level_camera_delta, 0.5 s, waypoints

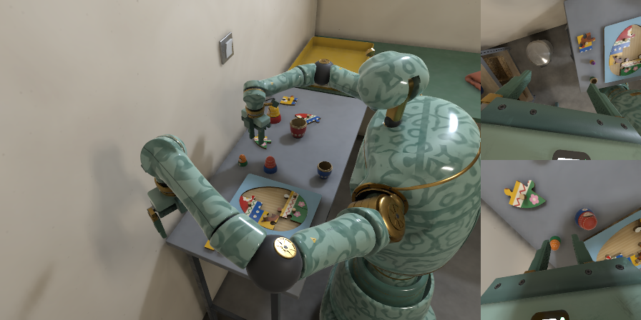R -1 818 990, -1 100 1, 65 1 -76, 42. L -182 629 477, 0 100 1, 81 -1 59, 110. Base. Camera 939, -5 68 73, 100 8 0

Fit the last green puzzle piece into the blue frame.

R517542613501515500500 L500500500 B500500500
